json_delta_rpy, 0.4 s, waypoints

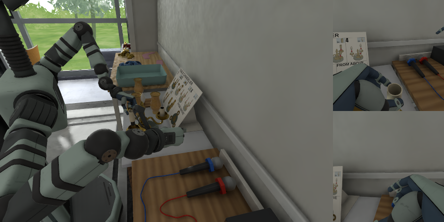R 457 -420 287, 41 72 -57, 87 -49 1, 47, tips 12 -1 104, 12 79 105, 5 37 62, -9 34 55. L 403 -133 213, -14 -75 -64, -98 20 -2, 14, tips 13 -21 104, 12 -56 106, 6 -38 52, -8 -36 47. Base. Camera 229 -776 648, 42 72 -55, 87 -49 1

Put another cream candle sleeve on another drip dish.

{"right": {"position": {"x": 0.1, "y": 0.8, "z": -0.1}, "rotation": {"roll": -0.2, "pitch": 0.1, "yaw": 0.4}, "thumb": {"thumb_x": 0.0, "thumb_y": -0.6, "thumb_z": 0.0}, "index": {"index_x": 0.0, "index_y": 0.2, "index_z": 0.0}, "middle": {"middle_x": 0.0, "middle_y": 0.2, "middle_z": -0.2}, "ring": {"ring_x": 0.0, "ring_y": 0.1, "ring_z": -1.0}}, "left": {"position": {"x": -0.1, "y": 0.5, "z": -8.0}, "rotation": {"roll": 0.0, "pitch": 0.6, "yaw": 0.0}, "grip": 0.00, "thumb": {"thumb_x": 0.7, "thumb_y": -10.0, "thumb_z": -2.5}, "index": {"index_x": 1.5, "index_y": 9.8, "index_z": -2.9}, "middle": {"middle_x": 0.0, "middle_y": 1.0, "middle_z": 0.8}, "ring": {"ring_x": 0.0, "ring_y": 0.9, "ring_z": 0.8}}, "base": {"forward": -0.1, "left": -0.3, "turn_left": 0.0}}
